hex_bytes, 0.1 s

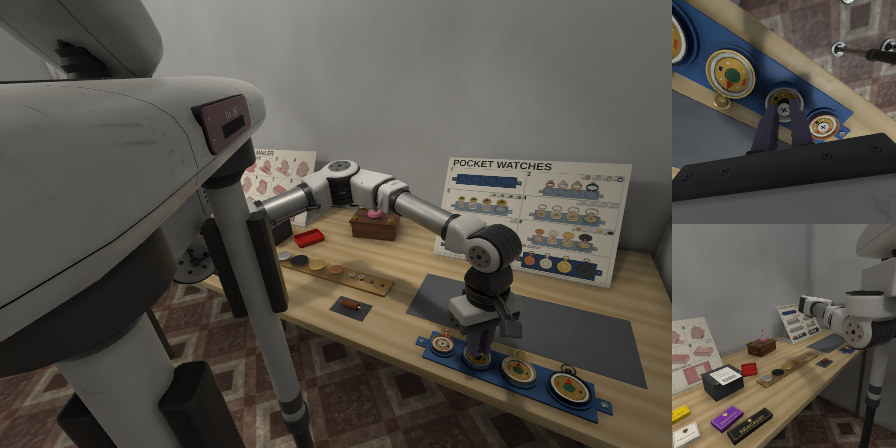R 218 507 421, 0 100 0, -97 0 -23, 15. Base. Camera 548, -5 45 89, 99 11 0

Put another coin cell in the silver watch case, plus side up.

7FD80581B800800800E40800800800
